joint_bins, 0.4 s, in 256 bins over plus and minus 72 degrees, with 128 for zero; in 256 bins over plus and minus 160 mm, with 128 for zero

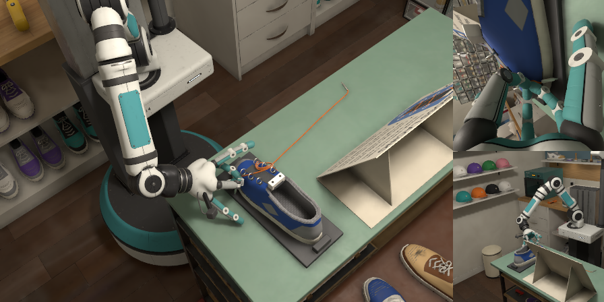R joints 29 25 114 63 73 97, 557 -30 68, 30 81 -51, -86 1 -50, 0, tips 0 -6 135, 99 -32 140, 5 4 137, -6 4 137, -95 -31 143. Torso joints 564. Base. Camera 1087 -420 1114, -48 33 -81, 66 75 -8

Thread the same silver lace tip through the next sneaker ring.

131 127 127 126 130 129 0 128 131 125 122 130 132 126 126 126 130 125 125 129 128 129 128 128 128 128
